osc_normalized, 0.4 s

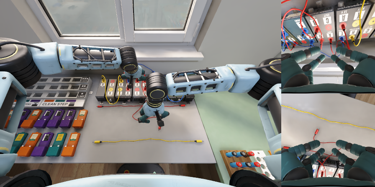R 343 -53 152, -5 -1 -100, -24 97 0, 32, tips 19 -24 109, 19 24 109, -19 18 131, -19 -17 131. L 577 27 197, 47 -9 -88, 17 98 -1, 32, tips 19 24 109, 19 -24 109, -19 -16 131, -19 16 131. Base. Head 0 53. Camera 128 0 636, 60 0 -80, 0 -100 0

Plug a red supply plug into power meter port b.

[0.007, -0.064, -0.073, 0.000, 0.143, -0.072, 0.43, 0.000, 0.000, 0.000, 0.000, 0.000, 0.000, 0.000, 0.000, 0.000, 0.000, 0.000, 0.000, 0.000, 0.000, 0.000, 0.000, 0.000, 0.000, 0.43, 0.000, 0.000, 0.000, 0.000, 0.000, 0.000, 0.000, 0.000, 0.000, 0.000, 0.000, 0.000, 0.000, 0.000, 0.000, 0.000, 0.000]
